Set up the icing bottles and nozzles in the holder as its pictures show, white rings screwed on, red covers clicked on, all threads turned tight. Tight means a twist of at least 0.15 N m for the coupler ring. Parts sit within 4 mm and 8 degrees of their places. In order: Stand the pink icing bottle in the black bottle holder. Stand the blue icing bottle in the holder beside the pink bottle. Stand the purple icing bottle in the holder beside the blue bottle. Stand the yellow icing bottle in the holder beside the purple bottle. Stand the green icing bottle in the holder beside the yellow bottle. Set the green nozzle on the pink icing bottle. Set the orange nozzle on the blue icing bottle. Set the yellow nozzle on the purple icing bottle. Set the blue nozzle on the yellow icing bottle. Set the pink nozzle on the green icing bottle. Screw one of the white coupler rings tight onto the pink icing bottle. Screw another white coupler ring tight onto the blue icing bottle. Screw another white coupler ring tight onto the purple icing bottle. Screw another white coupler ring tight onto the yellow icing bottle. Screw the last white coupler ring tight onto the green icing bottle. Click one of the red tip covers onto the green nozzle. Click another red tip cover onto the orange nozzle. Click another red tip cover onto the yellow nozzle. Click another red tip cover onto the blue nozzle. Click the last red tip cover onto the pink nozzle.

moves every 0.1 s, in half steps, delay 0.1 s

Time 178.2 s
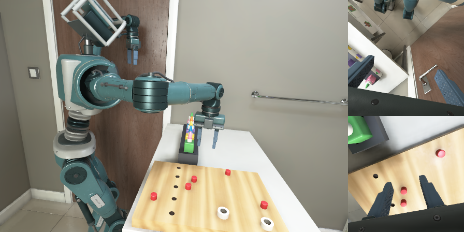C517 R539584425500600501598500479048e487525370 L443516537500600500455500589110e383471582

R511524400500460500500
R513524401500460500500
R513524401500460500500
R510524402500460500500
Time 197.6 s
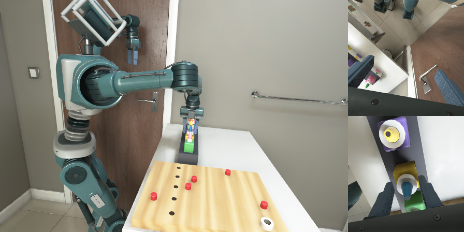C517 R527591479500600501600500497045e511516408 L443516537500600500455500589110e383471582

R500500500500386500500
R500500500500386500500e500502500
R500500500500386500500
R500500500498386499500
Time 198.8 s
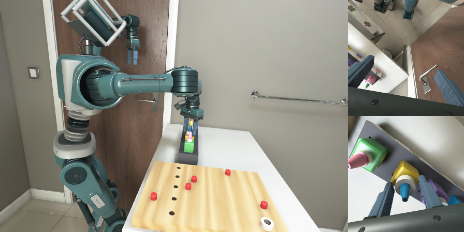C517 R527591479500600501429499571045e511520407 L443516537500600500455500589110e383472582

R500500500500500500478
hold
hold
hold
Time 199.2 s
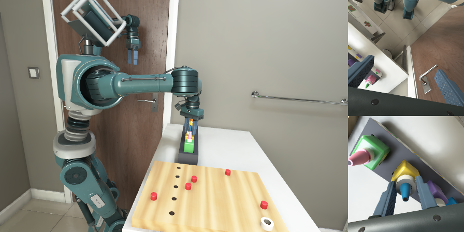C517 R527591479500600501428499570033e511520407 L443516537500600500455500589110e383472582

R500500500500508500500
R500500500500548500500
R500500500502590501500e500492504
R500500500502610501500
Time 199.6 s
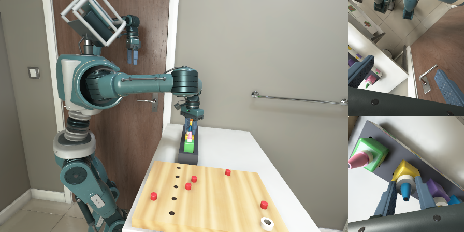C517 R527591479500600501446499584033e511519407 L443516537500600500455500589110e383471582

R500500500500614500500
R499500502500614500500
R499500502500614500500e500490504
R500500500500616500500
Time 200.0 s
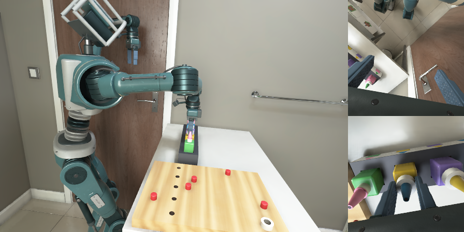C517 R527591479500600501525499597033e511518408 L443516537500600500455500589110e383471582

R500500500502616501500
R498500499502614501500e498494499
R498500499502616501500
R497500501500616500500
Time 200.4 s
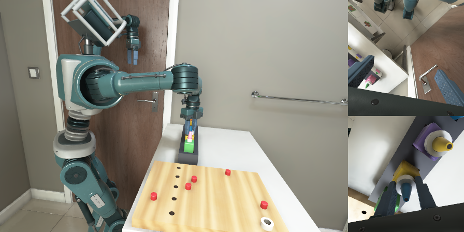C517 R527591479500600501589499546033e510517408 L443516537500600500455500589110e383472582

R498500499500614500500e500492504
R498500499500614500500
R497500501501616503500
R497500501501618503500e499492502
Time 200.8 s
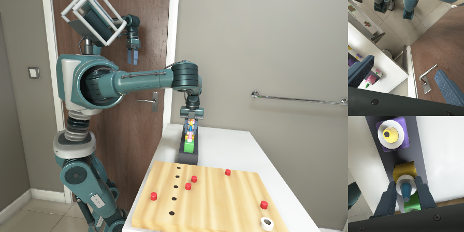C517 R527591479501600501594500466033e511516408 L443516537500600500455500589110e383471582

R496500500502618501500
R496500500500620500500e498488504
R497500501501612503500
R497500501501572503500
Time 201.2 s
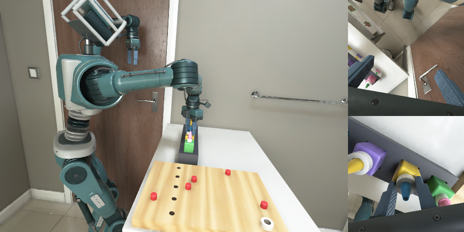C517 R527591479500600501540501408034e510514409 L443516537500600500455500589110e383471582

R499500502500532500500
hold
hold
R499500502500504500511
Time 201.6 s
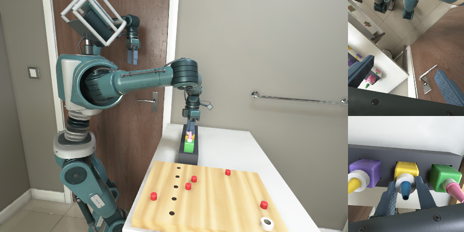C517 R527591479500600501519501402033e510514409 L443516537500600500455500589110e383471582

hold
hold
hold
R500496500500498500500
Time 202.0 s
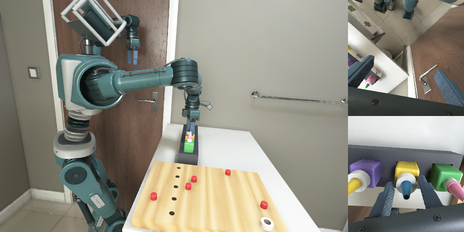C517 R527591479500600501518501402044e510514409 L442516537500600500455500589110e383471582

R500482500500492500500
R502464496500484500500
R506444485500474500500
R509430469500466500500
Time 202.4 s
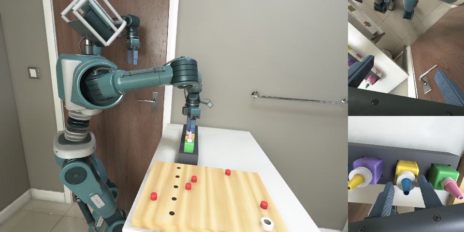C517 R527587479500600501524501403044e510513408 L443516537500600500455500589110e383471582

R518436448499462502500e477482452
R522452430499460502500e475492444
R525470421497460501500e473504439
R525482416498460499504e471514438
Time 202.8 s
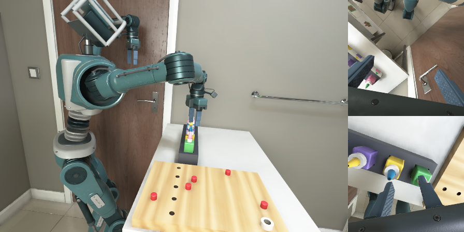C517 R530575469499600501549501413044e505510399 L442516537500600500455500589110e383471582

R527490413498460499500e470518440
R527494413499460502500
R527496413499462502500
R527498413498462499500
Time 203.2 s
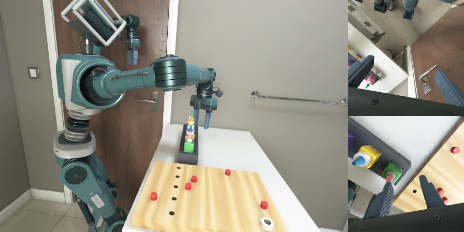C517 R536572451500600501572501430048e499513386 L442516537500600500455500589110e383471582

R526496414498460499500
R526496414499460502500
R529498414499460502500
R529498414498460499500
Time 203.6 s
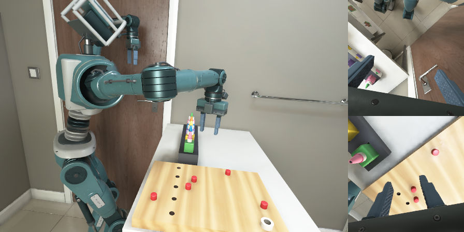C517 R542571431500600500590500456048e491520374 L442516537500600500455500589110e383471582

R527498413498460499500
R526498414500460500500
R526498414500460500500
R526498414500460500500
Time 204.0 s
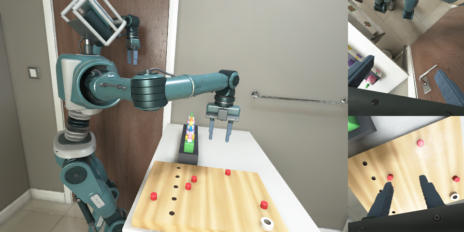C517 R548571413501600501599500484048e486523369 L442516537500600500455500589110e383471582

R527498413498460499500
R526498414498460499500
R526498414499460502500
R528498415499458502500
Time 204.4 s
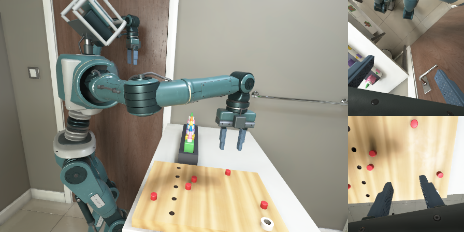C517 R554570397501600500600499509048e484525368 L443516537500600500455500589110e383471582

R528498415500458500500
R526498414500460500500e507488508
R526496414500460500500
R526496419500462500500
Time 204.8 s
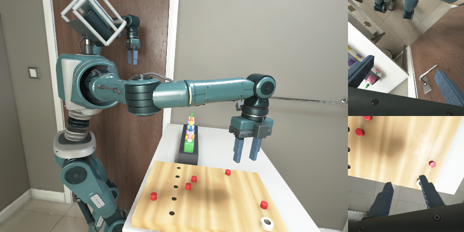C517 R560570376501600501591499541048e486523369 L443516537500600500455500589110e383471582

R520498434500468500500
R515498454499476497500
R507500477
R504500493500496500500
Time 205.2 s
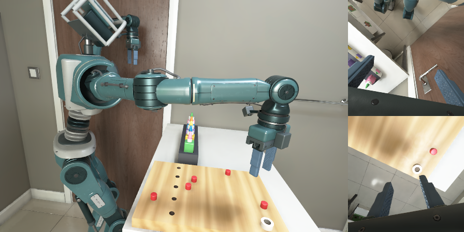C517 R564569364502600501582498558048e489522372 L443516537500600500455500589110e383471582

hold
hold
hold
hold
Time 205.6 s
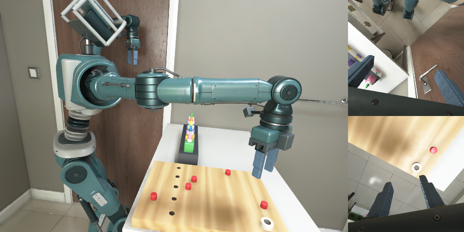C517 R564569363502600501580498559048e489522373 L443516537500600500455500589110e383471582

B502498501
B506491503
B512483505
B514480506
B513483506
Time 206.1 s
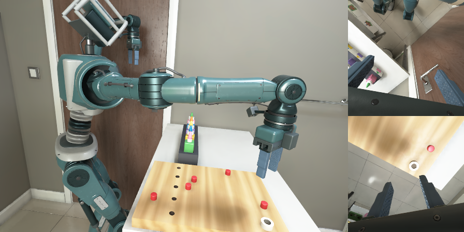C517 R570569362502600501580498560048e497522371 L447516535500600500454500589110e388471578

B507490503
hold
hold
hold
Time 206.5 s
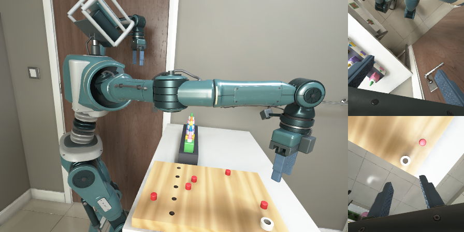C517 R576569361501600501579498561048e500522370 L451516533500600500453500588110e390471577

hold
hold
hold
R500512500500494500500
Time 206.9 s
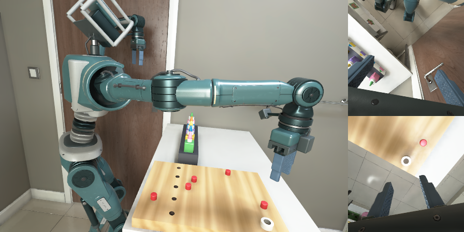C517 R575569361502600501579498561048e500522370 L450516534500600500453500588110e390471577

R500528500500488500500
R500554500500478500500
R501576503500470500500
R501588503500466500500
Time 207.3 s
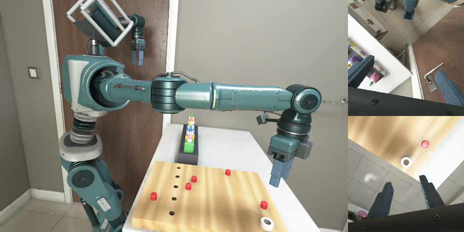C517 R575577362501600501572498569048e500525369 L450516534500600500453500588110e390471577

R501590503500464500500
R500588500500464500500
R500584500501466498500
R500564500501474498500
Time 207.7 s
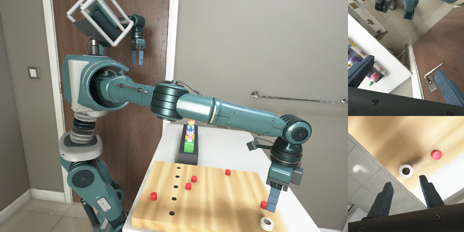C517 R575596362501600501552499586048e501529370 L450516534500600500453500588110e390471577

R500542500500484500500
R501520503500492500500
hold
hold
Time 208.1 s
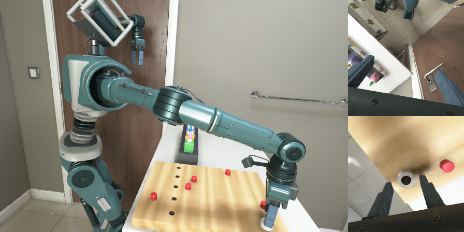C517 R575604362501600501542498591048e502531371 L450516534500600500453500588110e390471577

hold
hold
R501512498
R501524498
R500528500
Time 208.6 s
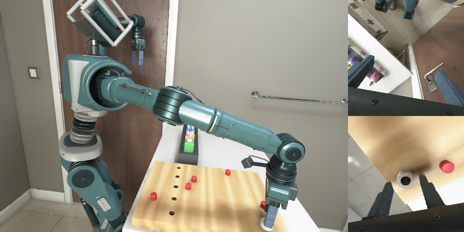C517 R575606362501600501542498591048e503532372 L450516534500600500453500588110e390471577

R500524500
R500514500
hold
R500500500
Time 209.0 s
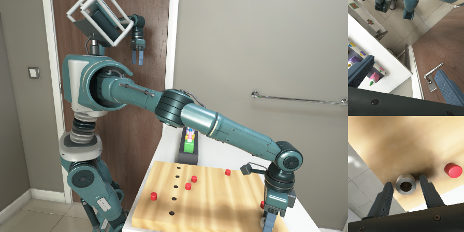C517 R575610362501600501542498591048e504533373 L450516534500600500453500588110e390471577

R500500500500500500478
hold
hold
hold
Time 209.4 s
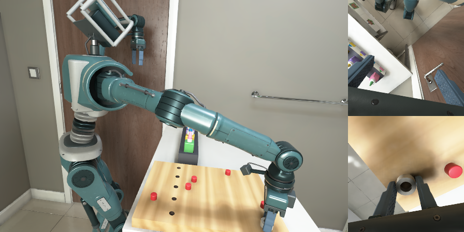C517 R575610362501600501542498591034e504533373 L450516534500600500453500588110e390471577

hold
hold
R500500500500500500493
hold
R499500502
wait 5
R499484502500494500500
